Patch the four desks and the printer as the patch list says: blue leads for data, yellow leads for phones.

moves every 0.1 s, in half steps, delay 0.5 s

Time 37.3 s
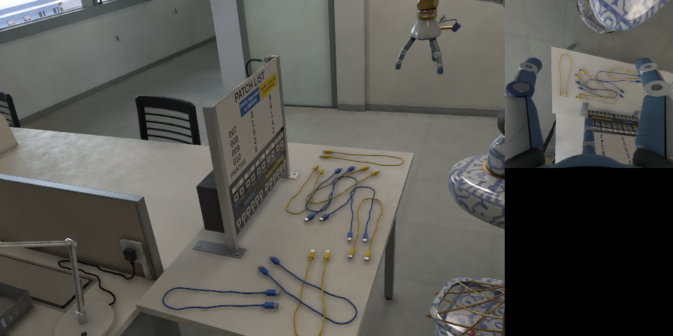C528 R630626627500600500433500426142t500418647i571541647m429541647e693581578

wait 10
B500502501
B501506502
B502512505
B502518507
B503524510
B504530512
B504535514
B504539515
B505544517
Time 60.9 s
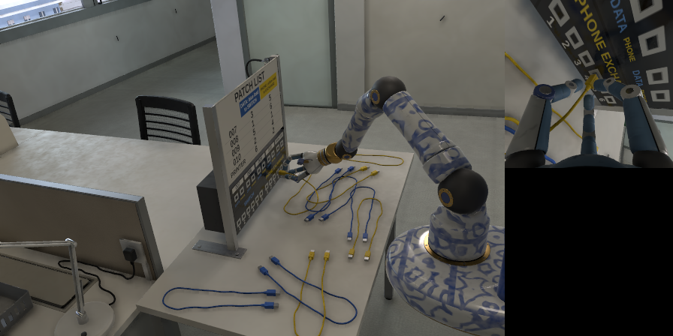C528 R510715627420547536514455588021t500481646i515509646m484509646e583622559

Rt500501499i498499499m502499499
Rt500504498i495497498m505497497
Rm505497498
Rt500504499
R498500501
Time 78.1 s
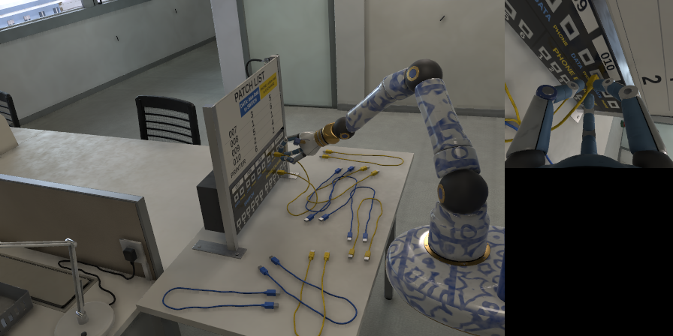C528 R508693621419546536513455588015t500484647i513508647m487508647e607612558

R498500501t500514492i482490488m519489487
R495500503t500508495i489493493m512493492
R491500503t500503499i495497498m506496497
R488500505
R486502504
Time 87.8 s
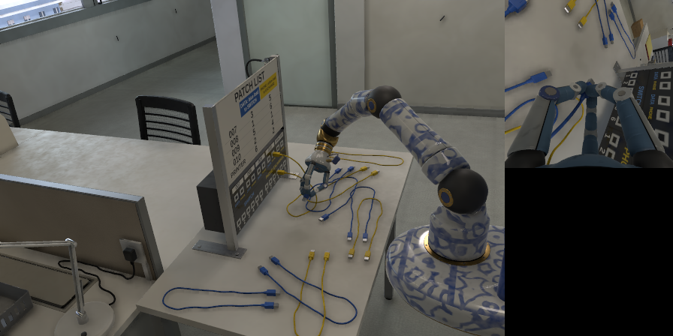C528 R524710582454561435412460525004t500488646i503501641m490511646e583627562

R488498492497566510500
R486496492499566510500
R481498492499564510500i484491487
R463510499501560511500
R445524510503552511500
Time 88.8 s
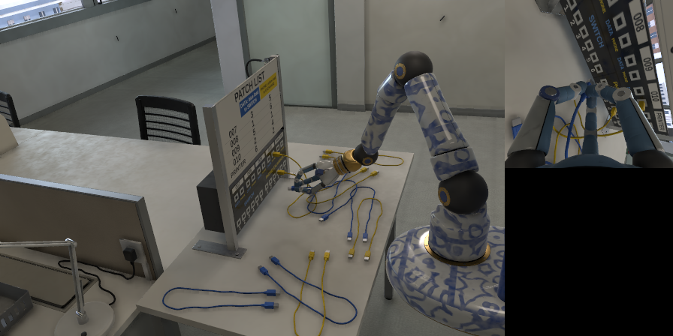C528 R514705583413544521499456590004t500488645i502501641m490511646e594603546

R479510508501500502500
R488504505t500518489i486493489m522481482
Rt500514492i491495493m517484487
hold
Ri491495494
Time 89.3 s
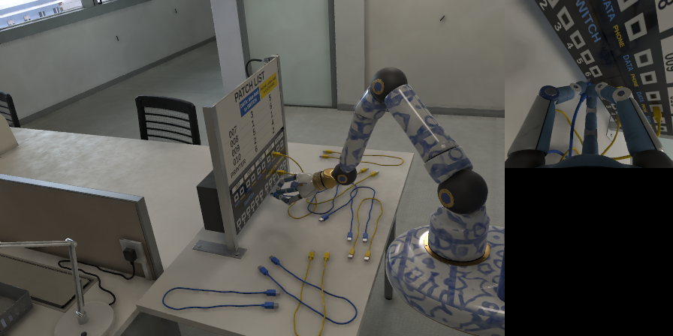C528 R499713589415539535515455588004t500488645i502501641m490511646e581614552

hold
hold
hold
R488498505503500503500
R481496509505500506500
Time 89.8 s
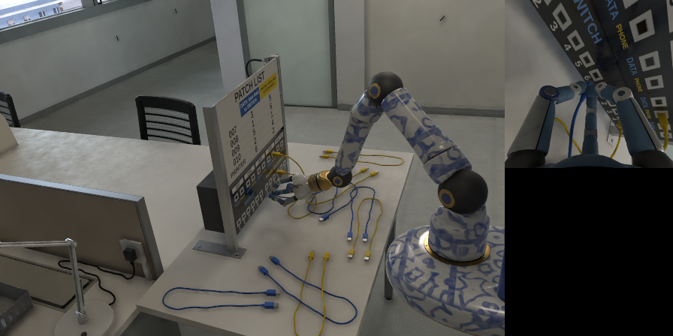C528 R496715590415538535516455588004t500488645i503501641m490511646e579616553

R483496509503500505500
R488498505
R491498503
R490500505
R491500503
R491500503t500515491i489495492m518483486
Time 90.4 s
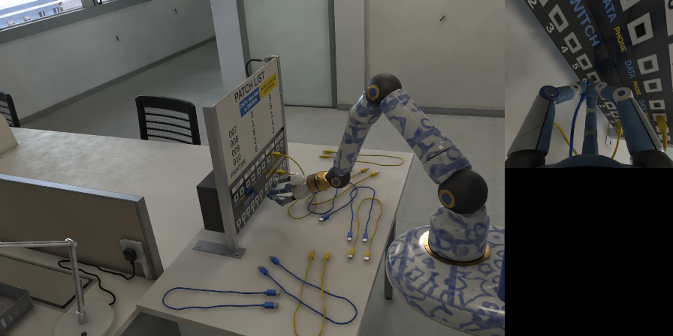C528 R494714591414536536517453587004t500488645i503501641m490511646e578618553

R491500503t500517490i487494491m521481484
Rt500519489i485492489m523480481
Rt500520488i484492488m525479480
Rm525479479
R493500502
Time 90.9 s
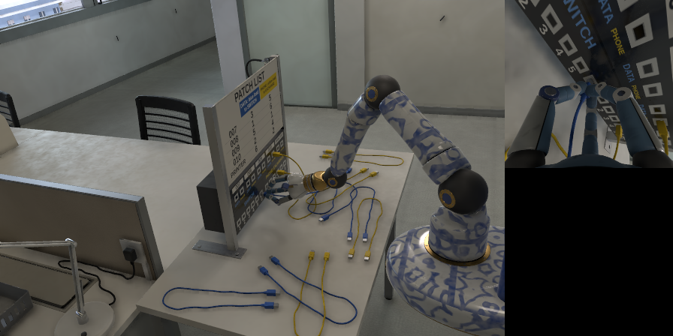C528 R491714592413535536517453587004t500488645i503501641m490511646e577619553

R496500499
R501500498
R506500495
R510500495
R511500497t500515492i489495493m518482486
R507500498t500514493i491496494m517483487
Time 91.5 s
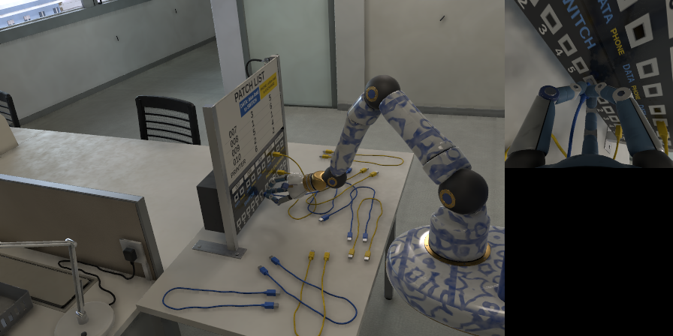C528 R491714592414535536517453587003t500489645i502501640m490511646e577619553

R504500499
hold
hold
hold
hold
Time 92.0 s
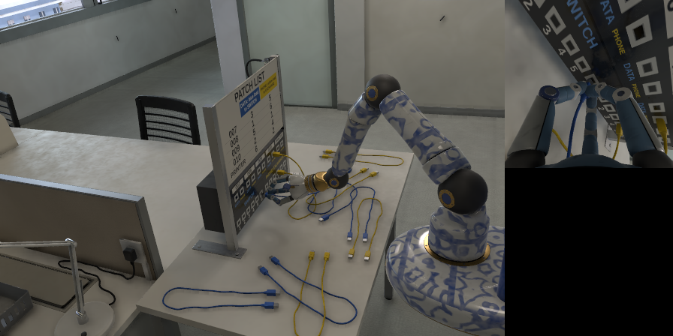C528 R493714591413535536517453587004t500488645i502501641m490511646e578618553

R498498499
R498498499499500502500
R495498503t500514492m516483488
R493500504
R491500503
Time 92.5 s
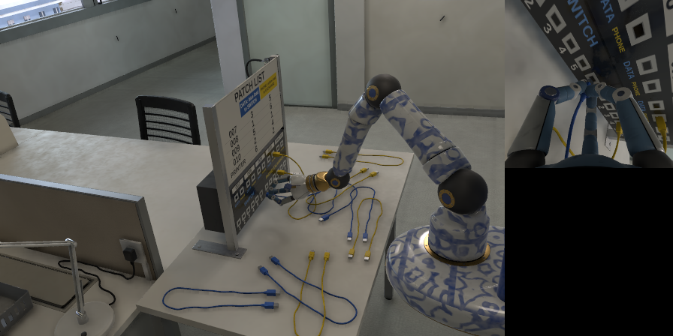C528 R493714591413535536517453587004t500488646i502501641m490511646e578618553

R491498503
R493498504
R493500504t500515491i490496493m518483486
Rt500518490i488494491m521481483
R493500502t500519488i485493489m524479480
Rt500520488i484492488m525479479
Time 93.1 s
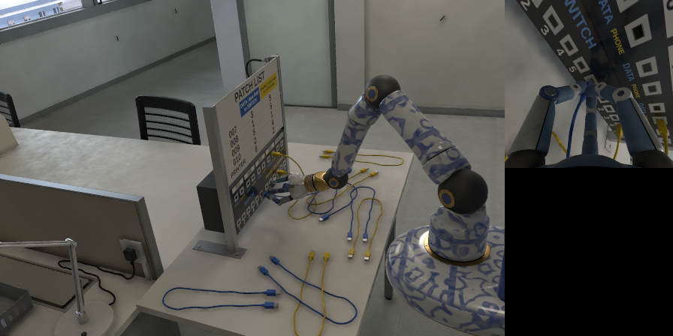C528 R492714592413534536518454587004t500488646i502501641m490511646e578619554

hold
hold
R498500499
R501500498
R505500497
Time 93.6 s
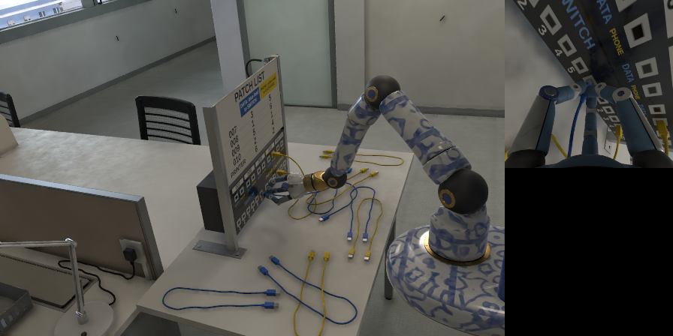C528 R491714592413534536518454587003t500489645i502501640m490511646e578619554

R510500495
R510500495t500515492i490495493m519482485
R507500498t500514492i491496494m517483486
hold
Rt500514492m517483487
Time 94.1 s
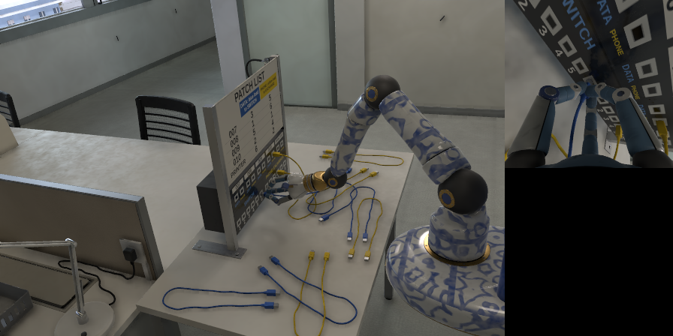C528 R491714592413534536518454587003t500489645i502501641m490511646e578619554

hold
hold
R498500499501506498500
R498500499499514496500
R498500499498518493500
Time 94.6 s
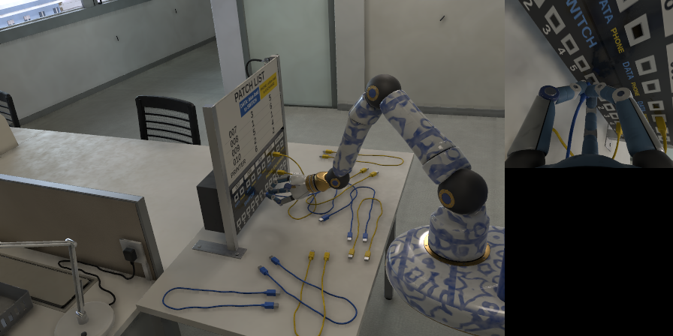C528 R493714591413534536518454587004t500488645i502501641m490511647e578618554

R498500499498516493500t500515491i490496493m519482485
R496500501499510496500t500514492i491496494m517482486
R491500503
R488500505
R490498505
R493498504
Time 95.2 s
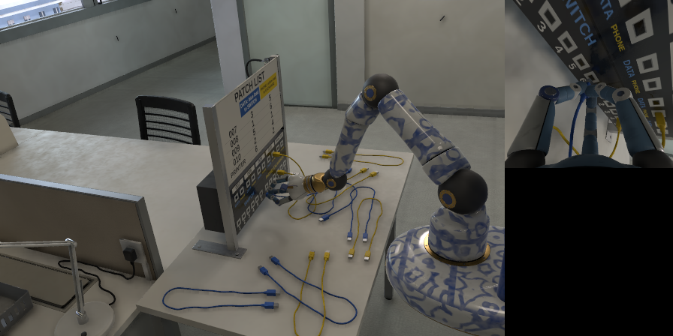C528 R493714592418537544524454585004t500488645i502501641m490511647e576617551

R493500504t500515491i490496493m519482485
R493500504t500518490i488495491m521481483
Rt500520488i486493489m524479480
Ri485493489m525479479
Rt500520488i485492488
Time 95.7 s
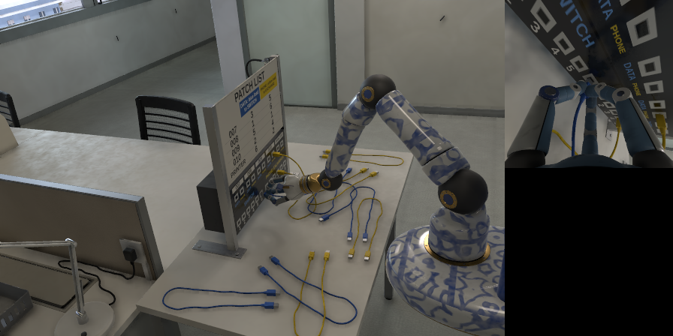C528 R491714593420539546526453585003t500488645i502501641m490511646e573617549

hold
R502502501
R505502497
R509502497t500518490i487494491m522480482
R511500497t500514493i492497495m518483487
R507498496
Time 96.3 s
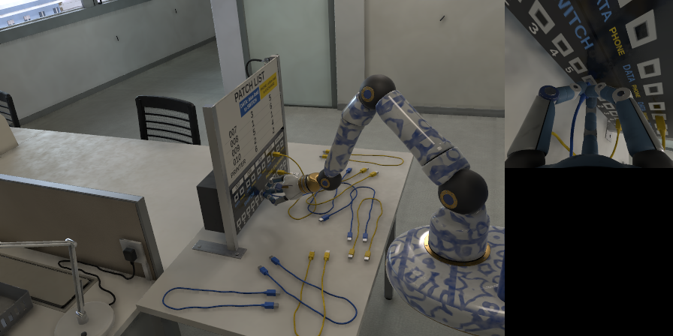C528 R490714593420539546526453585003t500488645i502501640m490511646e573617549

R505498497m518483486
hold
hold
hold
hold
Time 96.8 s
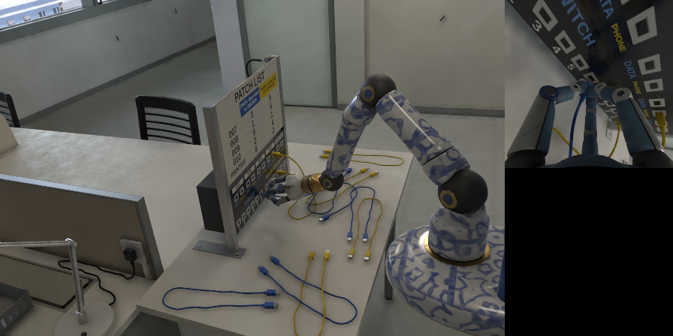C528 R492714592420539546526453585003t500488645i502501641m490511647e574616549

R500498500499494502500
R500498500498488506500i493497495m517483486
R499498502
R495498503499496502500
R493500502
R493500504
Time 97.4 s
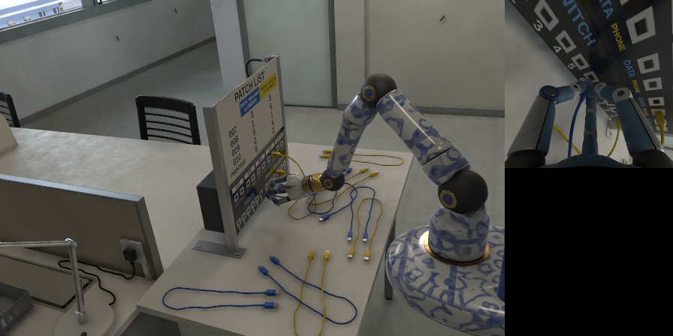C528 R493714592420538546526453585004t500488646i502501641m490511647e574616549

R493500504
R493500504
Rt499516491i491496494m519482485
R496500501t499518489i489495492m521481482
Rt499520488i487493490m524479480
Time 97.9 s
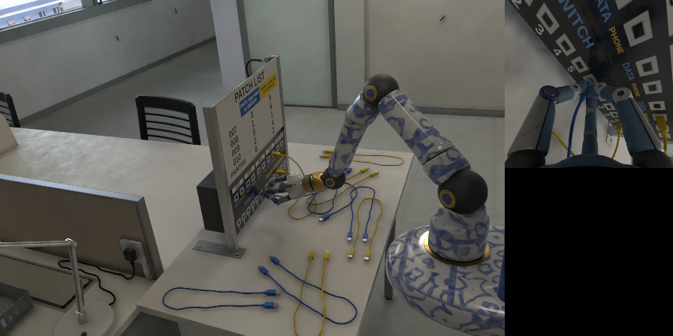C528 R491714592416537541522455586004t500488646i502501641m490511646e576617552

Rt499521487i486492489m525479479
R496500501t499521487
R491500503t499521487
R486500504t499521487
R486500504
R488500505
hold
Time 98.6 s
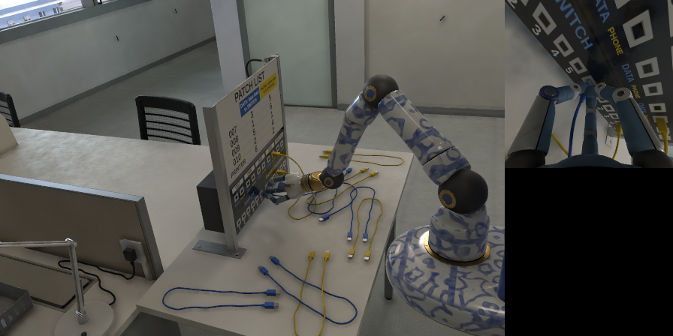C528 R491714593417537541522455586003t500488645i501501640m490511646e576618552

R488500505500500500500
hold
hold
R486502504
hold
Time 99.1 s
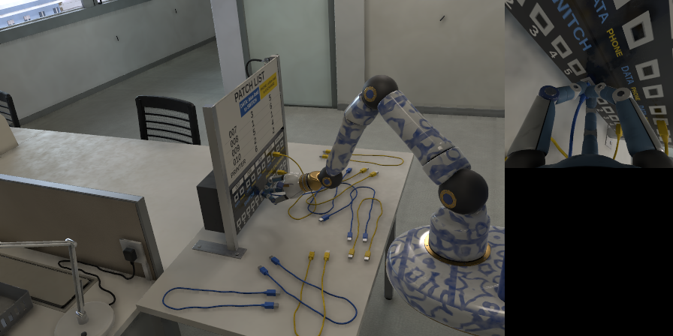C528 R489714593417537541522455586003t500489645i501501640m490511646e575618552

hold
R491502502t499516491i490494493m521484485
R496500501t500505497i497498498m507494496
R498500499t500499500i501500500m499500500
R501500498t500499500i501501500m499500500
R509500497499498498500t500498500i502501500m499500500
R516500494499498496500t500498500i502501500m499500499
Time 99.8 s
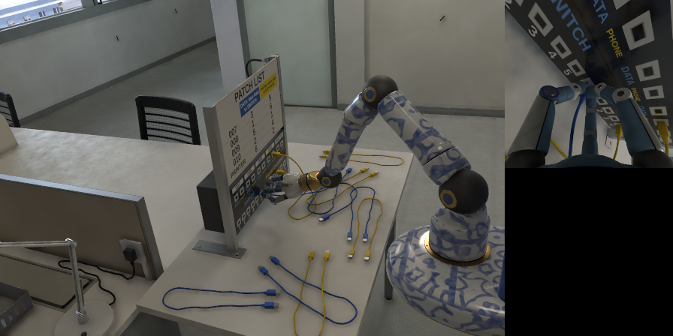C528 R489714593417537541522455586003t500489645i501501640m490511646e575618552

R521500492498498491500t500497499i503501500m498500499
R521502492497496489500i502501500
R514502496497496489500t500499500i505503502m498500500
R506504500497496491500t500499501i508504504m498498500
R500502500498498493500t500498502i509505505
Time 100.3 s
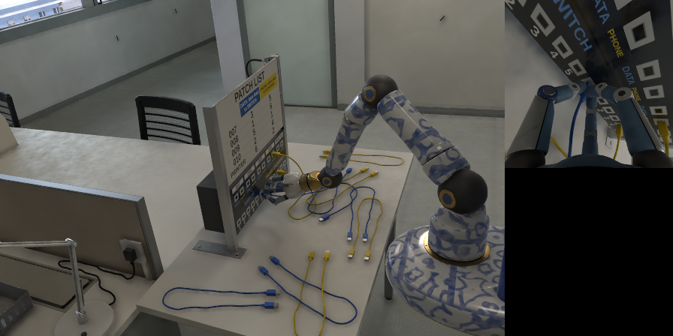C528 R490714593417538540522455587007t500486645i502502640m487513647e576617551

Ri508504504
Rt500498501i505503503m499499500
hold
Rt500503500i500500501m501498500
Rt500505500i497498500m503497500
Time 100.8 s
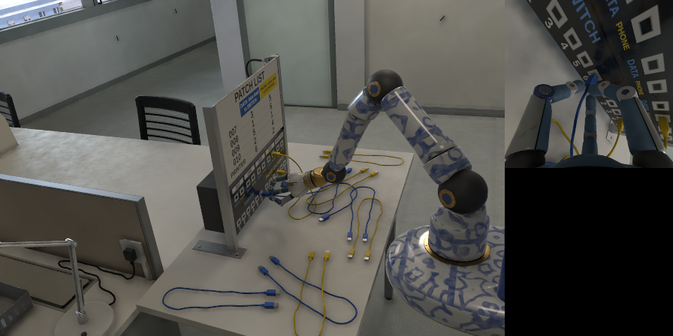C528 R494715591419546537515455588014t500484645i508504642m485512646e578614550

Rt500505500i496498500
Rt500505500i496498500m504498500
Ri496498500m504498500
Rt500501500i499500500m502499500
Rt500505498i494497497m506497497
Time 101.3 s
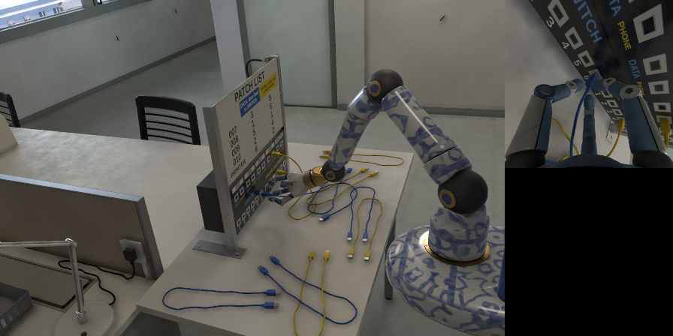C528 R494715592420547537514455588020t500483647i515508646m484510646e578614550

Rt500510495i488493493m512493493
Rt500513493i484491490m516490490
R498498501t500507496i492495495m510494494
R498500501t500502499i499499500m504497498
R493500502
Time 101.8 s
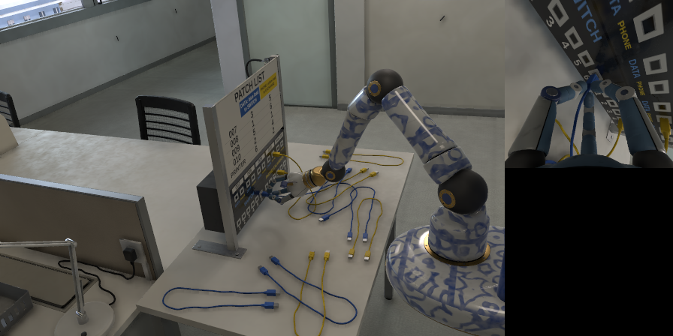C528 R494715592420547537514455588009t500488647i510506646m488507647e578614550

R491500503
R488500505
R486500506
R484500506
R486500506t500505498i498499499m507497497
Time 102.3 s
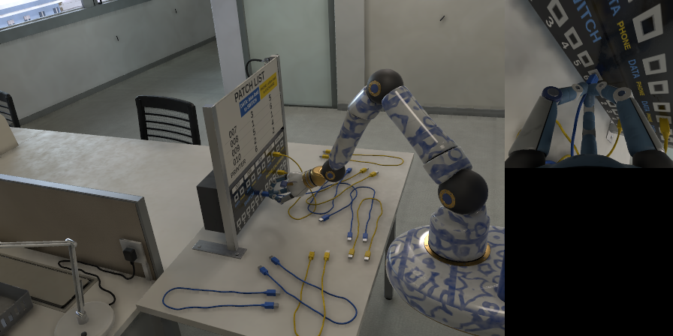C528 R494715592420547537514455588000t500491645i504502643m491506645e578614550

R486500506
R486500506t500504498i501501501m506497497
R486500506
hold
hold
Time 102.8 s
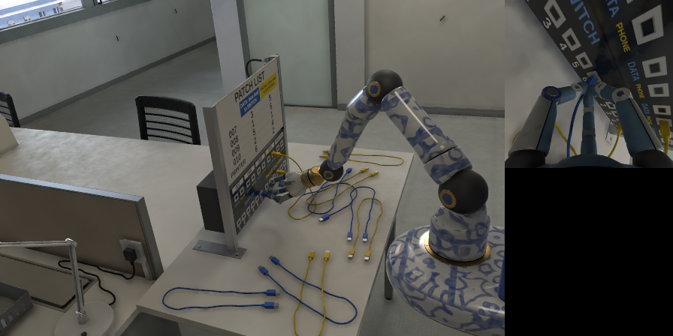C528 R493715592420547537514455588000t500490646i503501642m489505646e578614550

hold
R486500504
R486500506
R486500506
R486502506
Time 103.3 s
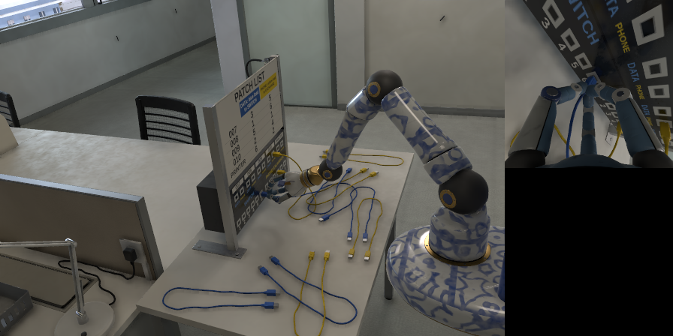C528 R492715593420548537514455588001t500490646i502501641m489505645e578614550

hold
hold
R491502503t500503499i503502502m505498498
R496502501t500496500i510506504m499502500
R498502499t500488501i517510505m492506501
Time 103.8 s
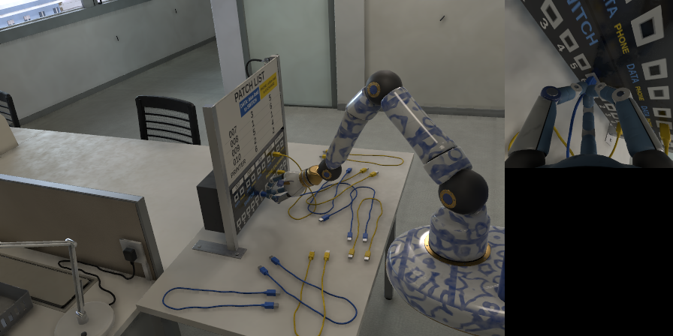C528 R492715593420548537514455588001t500490646i502501641m489505645e577614550

R501500498t500486501i519511505m489507501
R502500499i521512506
R507500498i513507503
R516494494i504502501
R524486489499500498500m499500500
R539478480496500493500
